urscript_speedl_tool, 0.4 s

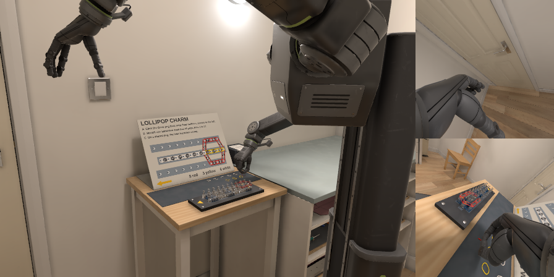R 164 431 1170, 4 100 -5, -79 0 -61, 0, tips 14 35 91, 16 44 93, 6 38 53, -8 35 48, -18 35 43. L -281 5 636, 0 100 0, 100 0 -8, 81, tips 13 10 103, 18 -89 104, 3 -89 105, -11 -90 102, -24 -88 86. Base. Camera 466, 0 23 97, 100 -1 0

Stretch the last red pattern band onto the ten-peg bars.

speedl(in_tool([0.012, 0.015, -0.024, 0.00, 0.00, -0.17]), a=5) # right
rq_move(255) # right
set_thumb([0.000, 0.000, 0.000]) # right
set_index([0.000, 0.000, 0.000]) # right
set_middle([0.000, 0.000, 0.000]) # right
set_ring([0.000, 0.000, 0.000]) # right
set_little([-0.002, 0.004, -0.001]) # right
speedl(in_tool([0.000, 0.000, 0.000, 0.00, 0.00, 0.00]), a=5) # left
rq_move(0) # left
set_thumb([0.000, 0.000, 0.000]) # left
set_index([0.000, 0.000, 0.000]) # left
set_middle([0.000, 0.000, 0.000]) # left
set_ring([0.000, 0.000, 0.000]) # left
set_little([0.000, 0.000, 0.000]) # left
set_base([0.000, 0.000, 0.000])
